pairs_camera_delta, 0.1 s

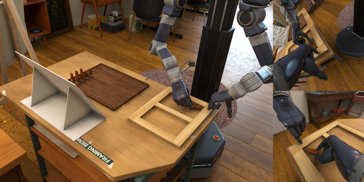R 273 73 1254, 52 74 43, -15 57 -81, 5, tips 15 33 124, 16 61 125, 7 45 63, -11 42 56, -22 41 51. L 392 96 1199, 2 85 53, 78 32 -53, 63, tips 15 9 124, 15 -94 126, 6 -44 74, -10 -40 66, -21 -39 60. Base. Camera 778, 3 -82 -56

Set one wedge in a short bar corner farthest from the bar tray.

R: position x=+2 y=+2 z=+1 rotation rx=+0.0 ry=+0.3 rz=+0.5 grip=-5 thumb thumb_x=+1 thumb_y=+10 thumb_z=-3 index index_x=+1 index_y=-11 index_z=-4 middle middle_x=+0 middle_y=+0 middle_z=+0 ring ring_x=+0 ring_y=+0 ring_z=+0 little little_x=+1 little_y=+0 little_z=+0 | L: position x=+1 y=+3 z=+0 rotation rx=-0.6 ry=+0.3 rz=-0.6 grip=-3 thumb thumb_x=+0 thumb_y=-1 thumb_z=+0 index index_x=+1 index_y=+6 index_z=+1 middle middle_x=+0 middle_y=+0 middle_z=+0 ring ring_x=+0 ring_y=+0 ring_z=+0 little little_x=+0 little_y=+0 little_z=+0 | base forward=+0 left=+0 turn_left=+0.0
